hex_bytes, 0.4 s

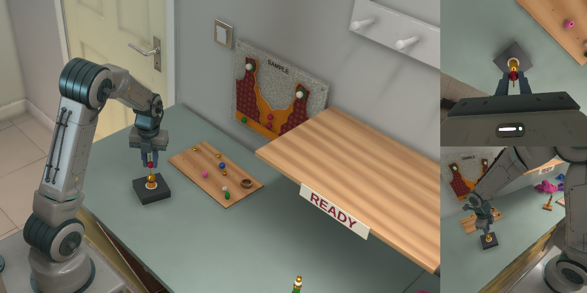R -169 1116 1308, 1 100 1, 99 -1 -12, 20. Base. Camera 2101, 3 62 78, 100 -4 0

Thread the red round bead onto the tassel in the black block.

7FE7FA946800800800FFF800800800
